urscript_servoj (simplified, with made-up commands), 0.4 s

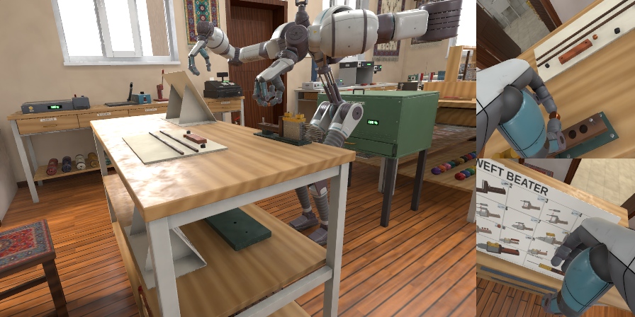R joints 96 75 -51 122 -95 87 -132, 596 -334 1095, -26 16 -95, 96 0 -26, 50, tips 21 23 153, 30 93 155, 6 93 155. L joints 48 85 -28 129 51 -64 57, 596 422 933, 0 1 -100, -99 -14 0, 2, tips 24 -42 133, 27 -73 135, 9 -55 79. Torso joints 428. Camera 1109 1272 1034, -39 -88 -29, -91 42 -4
right: servoj([1.6794, 1.3059, -0.8920, 2.1228, -1.6642, 1.5196, -2.2990])
right: rq_move(147)
right: set_thumb([0.021, 0.023, 0.153])
right: set_index([0.030, 0.093, 0.155])
right: set_middle([0.006, 0.093, 0.155])
left: servoj([0.8369, 1.4866, -0.4905, 2.2483, 0.8825, -1.1184, 0.9942])
left: rq_move(251)
left: set_thumb([0.024, -0.042, 0.133])
left: set_index([0.027, -0.073, 0.135])
left: set_middle([0.009, -0.055, 0.079])
set_torso([0.428])

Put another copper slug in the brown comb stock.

right: servoj([1.6801, 1.3073, -0.8915, 2.1244, -1.6643, 1.5204, -2.2991])
right: rq_move(146)
right: set_thumb([0.021, 0.022, 0.153])
left: servoj([0.7485, 1.5045, -0.5403, 2.2238, 0.8010, -0.9824, 1.0176])
left: rq_move(255)
left: set_thumb([0.025, -0.047, 0.131])
left: set_index([0.028, -0.068, 0.132])
